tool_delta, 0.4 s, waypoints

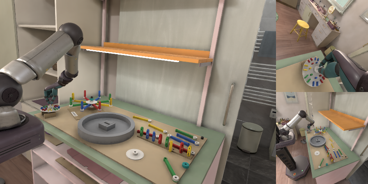R -515 389 1049, -7 100 0, -100 -7 -2, 0, tips 14 40 124, 17 56 126, 6 44 67, -10 40 59, -21 40 54. Base. Camera 483, 2 26 97, 100 -8 0

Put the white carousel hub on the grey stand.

R516466438501498518500t503508498i500492497m500501497r500501498l500500498
